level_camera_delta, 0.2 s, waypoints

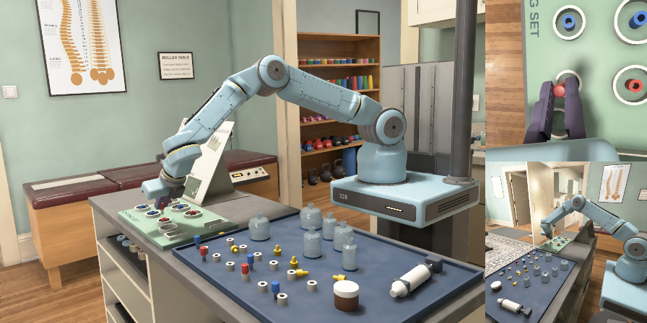R -237 299 1040, -41 82 40, 71 0 71, 13. Base. Camera 373, -1 18 98, 100 6 0

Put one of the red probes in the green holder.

R501502500500500500499 B500500500
